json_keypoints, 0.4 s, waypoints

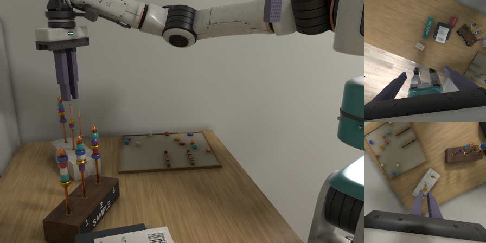R 409 -680 193, 0 1 -100, 93 37 0, 15. L 369 -51 403, 0 0 -100, 0 -100 0, 128. Base. Camera 770 158 416, -63 -71 -32, -75 66 0
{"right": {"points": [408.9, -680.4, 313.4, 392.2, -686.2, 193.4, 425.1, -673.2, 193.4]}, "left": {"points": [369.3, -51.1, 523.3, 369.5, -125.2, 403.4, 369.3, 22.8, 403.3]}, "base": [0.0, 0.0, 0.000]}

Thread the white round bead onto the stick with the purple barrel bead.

{"right": {"points": [409.0, -683.2, 303.8, 394.6, -688.3, 183.9, 423.0, -677.0, 183.8]}, "left": {"points": [369.4, -50.1, 523.6, 369.5, -124.1, 403.6, 369.4, 23.9, 403.5]}, "base": [0.1, 0.0, 0.000]}
